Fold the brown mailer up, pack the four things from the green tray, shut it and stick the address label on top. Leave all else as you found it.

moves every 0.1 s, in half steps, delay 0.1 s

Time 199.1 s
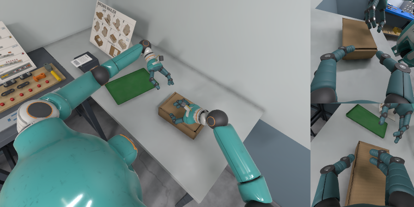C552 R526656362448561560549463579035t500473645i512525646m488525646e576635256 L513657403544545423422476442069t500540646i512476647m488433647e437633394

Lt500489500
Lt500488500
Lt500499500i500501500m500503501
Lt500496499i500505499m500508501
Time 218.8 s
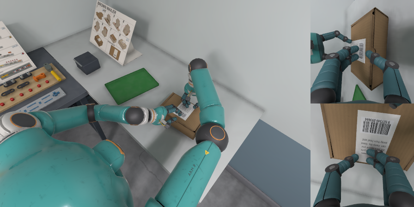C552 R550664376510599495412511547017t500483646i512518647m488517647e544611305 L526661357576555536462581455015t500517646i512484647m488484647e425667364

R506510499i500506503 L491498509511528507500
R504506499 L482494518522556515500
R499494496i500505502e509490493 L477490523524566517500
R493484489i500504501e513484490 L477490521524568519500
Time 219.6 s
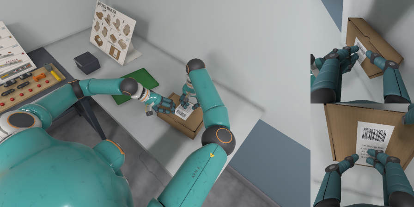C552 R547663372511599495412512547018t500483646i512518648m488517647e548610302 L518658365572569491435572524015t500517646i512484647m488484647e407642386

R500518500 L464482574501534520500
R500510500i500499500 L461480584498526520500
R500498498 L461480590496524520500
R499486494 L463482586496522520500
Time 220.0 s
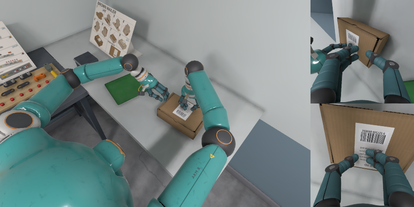C552 R546664372510599494413512547016t500483646i512516647m488517647e548611301 L509654383558578476432562538015t500517646i512484647m488484647e405631389

R488480482 L471484567496518516500
R478488469 L481490542499512510500
R474500467 L490496519
R477508471 L497500506
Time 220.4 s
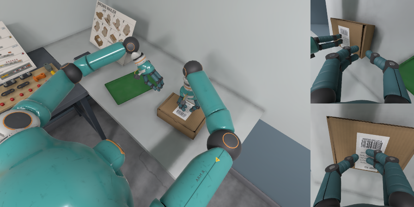C552 R542661367511599495413512547017t500483646i512516647m488517647e552610297 L504651393549582469431558544015t500517646i512484647m488484647e408626390

R486516482 L500502502500500502500
R495522493
R498518500
hold
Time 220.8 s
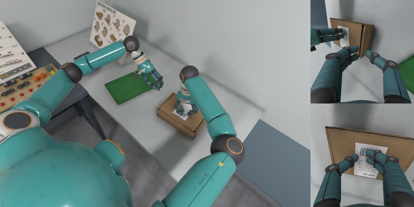C552 R540663365510599495413512547015t500483646i512515646m488516647e553612296 L504651393549582469431557544015t500517646i512484647m488484647e408626390

R502490498
R509466495i500502501 L502502500
R526446485
R544442471e524460469
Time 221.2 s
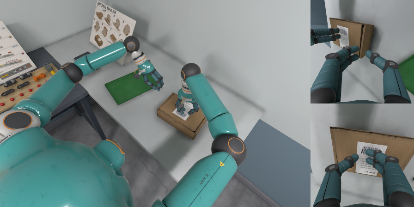C552 R543657363510599494413512547016t500483646i512516647m488516647e555609294 L504651394548582469431557544015t500517646i512484647m488484647e408626390

R562448459e532450456
R572454453e533458448
R575458451e531472445
R577458449e527478447
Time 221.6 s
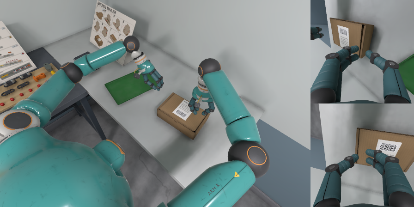C552 R558646353510599495413512547016t500483646i512516647m488516647e562600283 L504651393549582469431557544015t500517646i512484647m488484647e408626390

R575460451e522478450
R572460453e516464452
R557470461e511470461
R542476473
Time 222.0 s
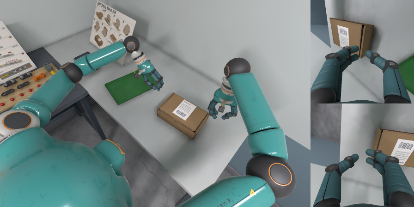C552 R573637343510599495413512547016t500483646i512516647m488516647e566594273 L504651393548582469431557544015t500517646i512484647m488484647e408626390

R522490487
R506496497
hold
hold
hold
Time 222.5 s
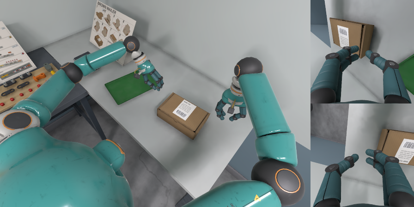C552 R576636341510599494413512547016t500483646i512516647m488516647e566593271 L504651393548582469431557544015t500517646i512484647m488484647e408626390

hold
R497530496527494513500 L496520498508506483500
R491558489553490527500 L491536495514512466500
R490568483562488534500 L489540493517512460500
R488564484564488534500e521554366 L491536493517512460500
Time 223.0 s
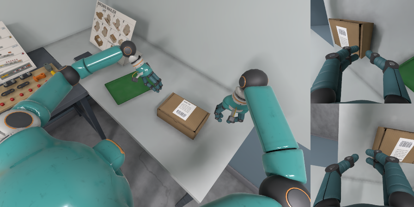C552 R574644341497598519410489542016t500483646i512516647m488516647e573602252 L503656393560575472443564552015t500517646i512484647m488484647e398635389

R487566488564488534500e507552376 L491542495517514460500
R487568490564488534500 L488542497517514460500
R489570489564488534500 L490540497517512460500
R489568491562488534500 L493540495517512462500
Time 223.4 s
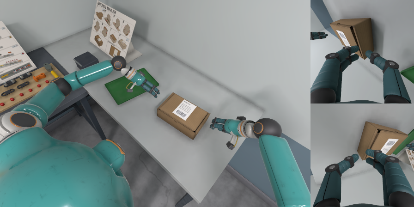C552 R570659339470575559415451518016t500483646i512516647m488516647e573616229 L501664392577558474470569565015t500517646i512484647m488484647e386650382

R488568499553492529500 L501546488514512468500
R481568506540494521500 L512550483511508475500
R474558515523496511500e484572502 L521548480506504487500
R469544520 L527540477
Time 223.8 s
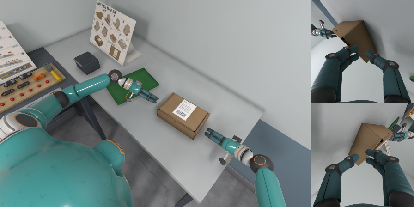C552 R566673339454543578426433493016t500483646i512516647m488516647e569636225 L502674389587542473490567574015t500517646i512484647m488484647e385662375

R475524519 L523524481
R482508514 L516508486
R489500509 L511500491
R493500505 L509500493
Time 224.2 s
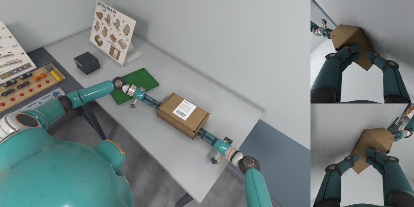C552 R562677343454542578426433492016t500483646i512516647m488516647e569638227 L507678385587542473491567574015t500517646i512485646m488485646e388663374

R496502503
R496502503 Lm500498501
Li500497501m500497501
Li500496502m500496502
Ri500503501
R497494506493500505500m500503501 L508494497493500507500i500495502m500495502
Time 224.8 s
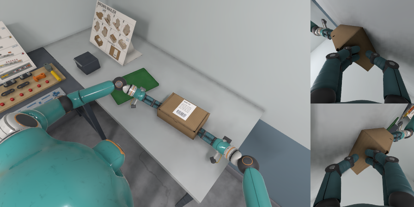C552 R561677343454542578426433492015t500483646i512514646m488515646e569639227 L507678385587542473491567574013t500517646i512487646m488487646e388663374

R497484508484500512500 L510484497484500512500i500495502
R499472510478500517500i500504502 L512472500478500517500i500494502m500494502
R499468510473500521500i500506502m500506502 L510466499473502521500i500493502m500493502
R499466510471498523500i500507502 L510466501471502523500i500492503m500492502
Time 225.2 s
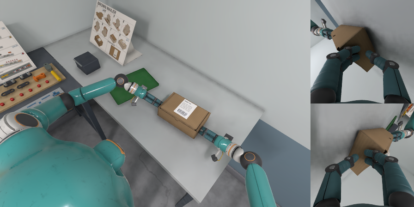C552 R562673344450547573433426501012t500483646i512512645m488512645e571633231 L508674385582547468483574565013t500517646i512487646m488487646e392658378

R500468512471498523500i500509503m500508503e511468544 L512468503471500523500e537458527
R502470514473500523500i500509503m500509503e508472547 L513470506473500523500i500491503m500491502
R504472517473500525500i500510503e506480551 L515470508471500523500
R504472519471498525500i500511503m500510503 L515470508471500523500i500490503m500491503
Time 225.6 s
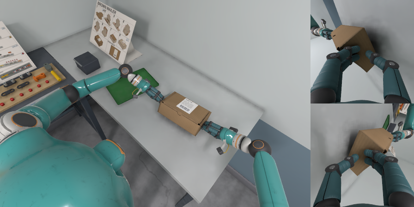C552 R564667346441552562446418518012t500483646i512512645m488512645e573627241 L509668387574552457470582548013t500517646i512487646m488486646e400649383

R504478519471498525500i500511503m500510503 L517476508471502523500
R505476521473498523500i500511503m500510503 L519474508471502523500i500489503m500491503
R505480521471498523500i500511503m500511503 L519480508471500523500
R505482523471500523500 L521482511471500523500i500489502
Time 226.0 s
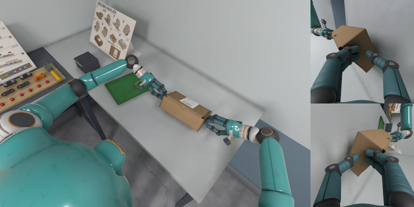C552 R566663349432553551461415536014t500483646i512514646m488514646e572626254 L512664391565553446456585530014t500517646i512486646m488485646e412642385

R505486525473500523500i500511503m500511503 L521484511473502523500m500491502
R503488523477498519500 L517488506478502517500
R498490518484498512500 L514490502484502512500
R493494511491498505500i500511504 L511494495491500507500m500492503
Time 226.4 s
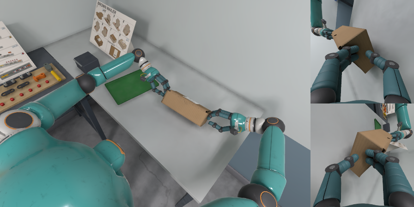C552 R569660352424551541474419552015t500483646i512515646m488515646e569625269 L514661394558551436444582514016t500517646i512484646m488483646e424635384

Rm500511503
R489496505500498502500 L507496491500502500500
Li500490503
Ri500512503
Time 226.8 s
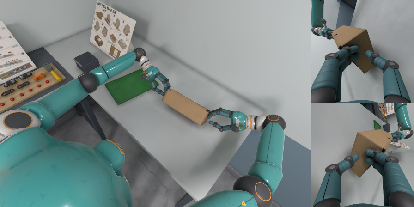C552 R569660352423550540475419554015t500483646i512515647m488516646e568624270 L514661395557550435442581512016t500517646i512484646m488484646e425635384

R489498505502500498500 L505498489502502498500
R482502496513500490500m500511503 L499502480511502491500
R474506485522498483500e522500420 L490506468522500483500
R469508478527498479500e521500412 L485510462527500477500
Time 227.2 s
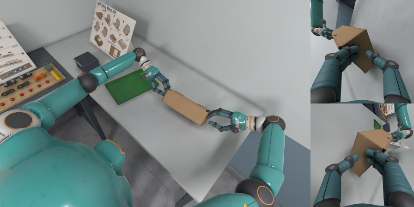C552 R568661351426552543471418549016t500483646i512516647m488516647e571625261 L513662393559552438446582517016t500517646i512484646m488484646e417639385

R467510478529500477500e513502413 L485512462527502475500
R468510480531500478500e508504422 L486512464527502477500i500491504
R470512480531498478500 L486514466527502477500
R468520480529498477500 L486522466527502475500i500490504e443532491
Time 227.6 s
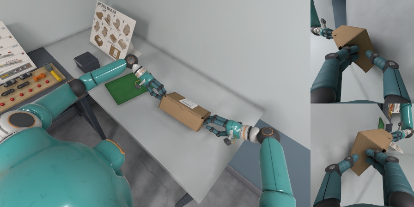C552 R564664345435553555456415531016t500483646i512516647m488516647e573626242 L509665387568553450460584535015t500517646i512485646m488485647e402648384

R470520482529498479500 L488522468529502475500e445530487
R472520484529498479500 L490522470529502477500
R473522487529500477500m500510503 L492524471527500477500
R475522489527500479500 L491524473525500477500
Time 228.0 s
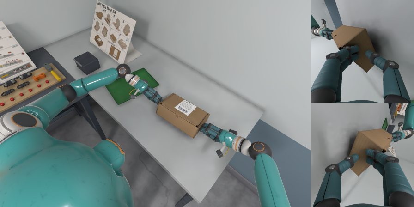C552 R560669341444551566442420513016t500483646i512516647m488516647e572628229 L505670383577551461474580554015t500517646i512485647m488484647e390654380

R477520489524498483500 L493522475523502481500i500489503
R481518494520498484500 L499520480520502484500
R482516496518500486500i500512502 L500518482518500484500
R484516498518500488500e492516483 L500516484516500486500
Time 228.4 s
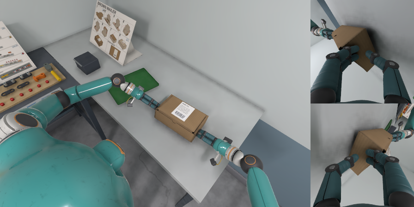C552 R558674338451546574432427500016t500483646i512516647m488516647e570632222 L503675380583546469485573567015t500517646i512485647m488484647e383660375

R486514498516498488500 L500516486514500488500
R493508495511498491500 L497510492511502491500i500489502
R499504490505498495500i500510503 L490506497506502497500
R508494487496502498500i500507503m500507502 L485494506501498504500
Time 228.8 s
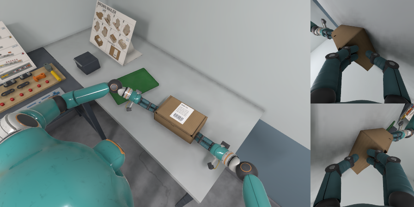C552 R557676336454542578426433493021t500483646i512521647m488520648e568635219 L501677379586542473490567573019t500517646i512481648m488481648e380663373

R516476482484506498500i500503502m500503501 L478478513498494516500i500495501m500497501
R521452478464512498500i500497499m500497499 L474450517496488534500i500503500m500503499
R523432477450516498500i500491498m500493498 L470432516492482549500i500508498m500506498
R521436478452516498500i500491498m500492498 L474436517492482547500i500508498m500507498
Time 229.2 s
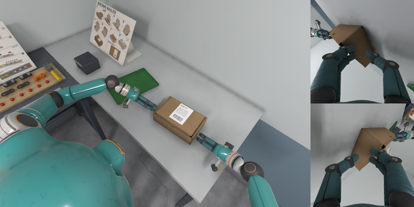C552 R561669332459557572425434510024t500483646i512524649m488523649e571617219 L496670382579557477474566571022t500517646i512476649m488478649e379649381

R516456484464514498500i500494498m500494498 L482458512494486535500i500506498
R509478491480508499500 L491476505496492520500
hold
R500500500i500499500
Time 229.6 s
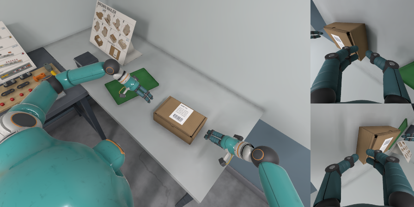C552 R564661329466572560426440531016t500483646i512516647m488516647e572609220 L492662384567572481453560564016t500517646i512483647m488484647e382640386

hold
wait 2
L500498500
hold
hold
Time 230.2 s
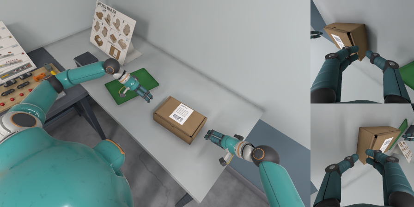C552 R564661329466572560426439530016t500483646i512516647m488516647e572609220 L492662384567572481453561565016t500517646i512484647m488484647e382640386

hold
R471494519476496483500
R445486537452494466500
R437480549443496459500e515474641
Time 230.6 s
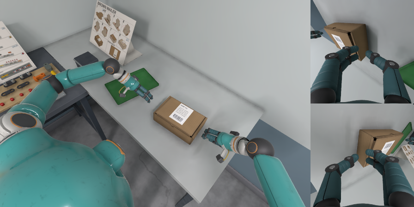C552 R558660332474585546419455537016t500483646i512516647m488516647e574608231 L492662384567572481453560565016t500517646i512484647m488484647e382640386

R437482549441498458500
R435482548441496458500
R436484546445496459500 L500498498
R433500548462496469500
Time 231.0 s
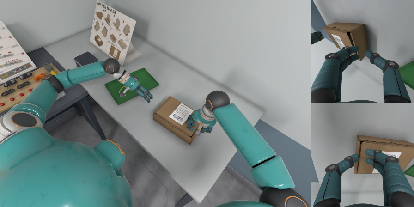C552 R545657342503600504411501545016t500483646i512516647m488516647e569602269 L492662384567572481453560565016t500517646i512484647m488484647e382640386

R433518550478498483500
R442528543
R458528533
R478524517
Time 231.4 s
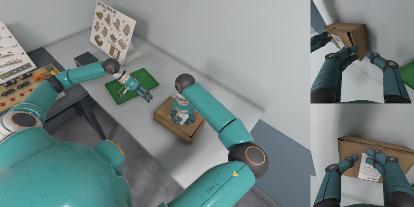C552 R533662351511599494411513544016t500483646i512516647m488516647e560604288 L492662384567572481453560565016t500517646i512484647m488484647e382640386

R491520505
R498520500e500502500
R500520500i500501500
R502516500
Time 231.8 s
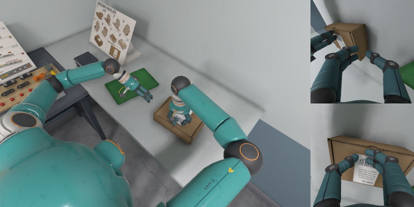C552 R531666352511599495411512544015t500483646i512515647m488515646e559605288 L492662384567572481453560565016t500517646i512484647m488484647e382640386

R502512500m500501501
Rm500503502
R504510499498500500500
Ri500502501m500504502
Rm500505503
R504508499
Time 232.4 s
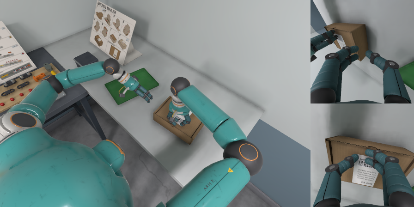C552 R531666352511599496411512544014t500483646i512515646m488513645e559606288 L492662384567572481453561565016t500517646i512484647m488484647e382640386

R506492497i500503501m500506503
R509474495m500506503
R518450486i500501500
R532432474t500499500m500500499
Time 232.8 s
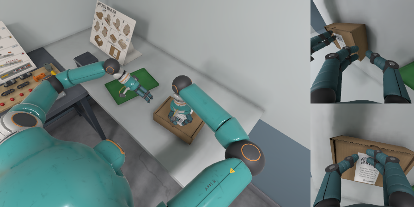C552 R533660351511599495411512544018t500483646i512517647m488519648e560603287 L492662384567572481453561565016t500517646i512484647m488484647e382640386

R542434467m500498499
R545442465t500497500i500502500m500500499
R544458469
R540476473t500497500i500503500m500502500
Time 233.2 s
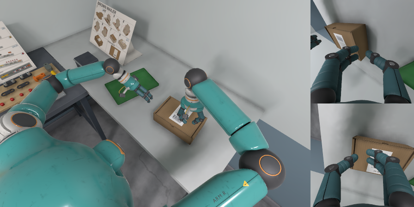C552 R543648343511599495411512544021t500480646i512518647m488518647e565597277 L492662384567572481453561565016t500517646i512484647m488484647e382640386

R540486473t500497500i500504500m500503500
R542486473i500503500
R541486475t500496500i500504500m500505500e510488467
R539488477t500498500i500502500m500503500e508488467
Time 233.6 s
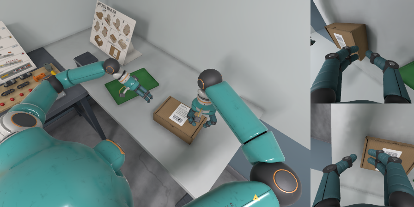C552 R552644337511599495411512544027t500477646i512522647m488521647e568595270 L492662384567572481453561565016t500517646i512484647m488484647e382640386

R537486476t500495500i500505500m500505500
R537488474t500498500i500502500m500502500
R533490478t500496500i500504500m500504500
R524492485t500497500
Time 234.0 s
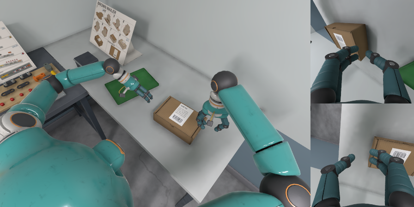C552 R560642332511599495411512544035t500473646i512525647m488525647e569594263 L492662384567572481453561565016t500517646i512484647m488484647e382640386

R513496494
hold
R500500500
hold
L498498500t500503500i500498500m500497500
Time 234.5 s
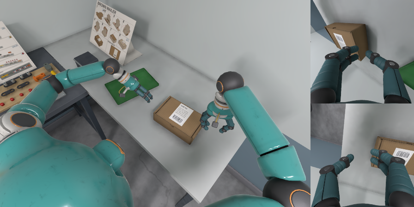C552 R562641331511599495411512544040t500471646i512528647m488528647e570594262 L492662384567572481453561565016t500517646i512484647m488484647e382640386

L492480503
L485460506i500498500
L481448508t500504500i500496500m500496500
L481448508t500503500i500497500m500498500
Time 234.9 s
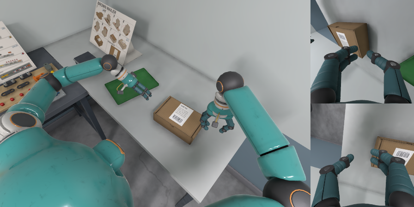C552 R562641331511599495411512544040t500471646i512528647m488528647e570594262 L489654385567572481453560565022t500520646i512481647m488481647e381636387

L481450506t500505500i500495500m500495500
L481450506t500502500i500497500m500498500
L485458506t500504500i500496500m500496500
L489470505i500497500
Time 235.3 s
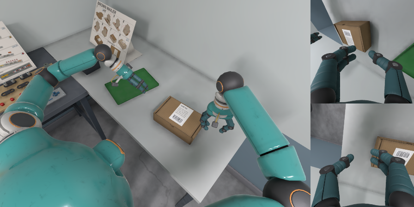C552 R562641331511599495411512544040t500471646i512528647m488528647e570594262 L485644386567572481453560565030t500524646i512477647m488477647e379631388

L494484501
hold
hold
hold
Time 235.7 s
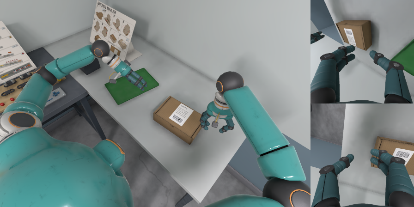C552 R562641331511599494411512544040t500471646i512528647m488528647e570594262 L485642386567572481453560565035t500526646i512475647m488475647e378630388

hold
hold
hold
hold
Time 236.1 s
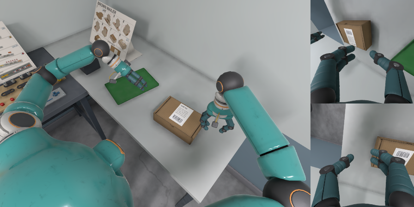C552 R562641331511599495411512544040t500471646i512528647m488528647e570594262 L485642386567572481453560565035t500527646i512475647m488475647e378630388

hold
hold
hold
hold
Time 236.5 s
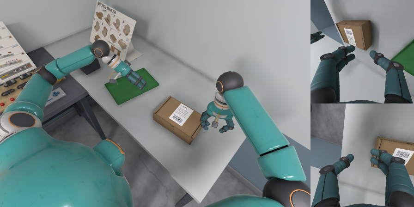C552 R562641331511599495411512544040t500471646i512528647m488528647e570594262 L485642386567572481453560565035t500527646i512475647m488475647e378630388

done
